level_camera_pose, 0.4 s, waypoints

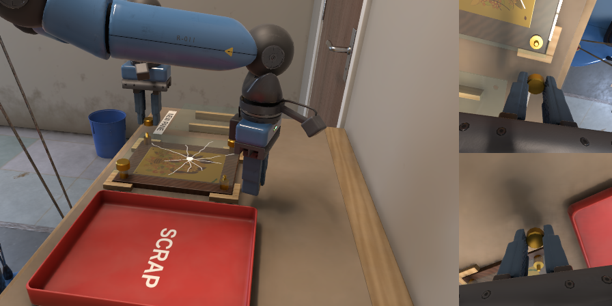R 60 339 529, 0 100 0, -36 0 -93, 24. L -164 331 764, 0 100 0, -100 0 6, 23. Base. Camera 401, 3 47 88, 100 -5 0
R515585382500600500464500407024 L459583441500600500400500506023 B500500500

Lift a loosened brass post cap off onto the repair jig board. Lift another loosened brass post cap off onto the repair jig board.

R516592382500600500463500407035 L459592442500600499401500512035
